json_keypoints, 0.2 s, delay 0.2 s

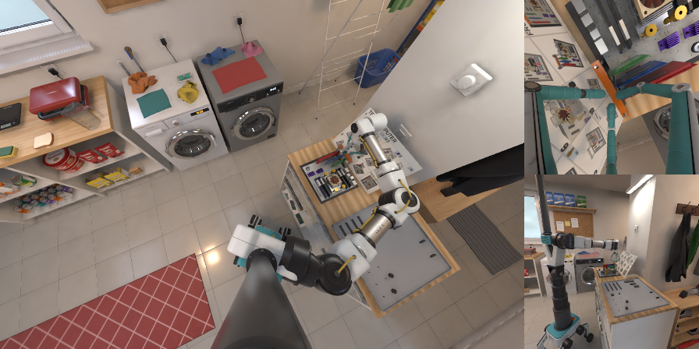R 699 -275 110, 1 0 -100, 24 97 0, 19, tips 0 -18 171, 13 7 169, -13 7 169. Base. Camera 39 15 1064, 33 14 -93, 37 -93 0
{"arm": {"points": [698.1, -275.1, 229.9, 694.3, -294.3, 109.9, 703.7, -256.5, 109.9], "thumb": [0.0, -18.0, 171.0], "index": [12.5, 7.4, 168.6], "middle": [-13.1, 7.3, 168.6]}, "base": [0.0, 0.0, 0.000]}

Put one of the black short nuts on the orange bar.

{"arm": {"points": [615.2, -363.7, 242.3, 611.8, -379.5, 122.3, 619.6, -347.8, 122.3], "thumb": [0.0, -12.8, 168.0], "index": [11.7, 6.8, 168.0], "middle": [-11.8, 6.7, 168.0]}, "base": [0.2, 0.0, 0.001]}
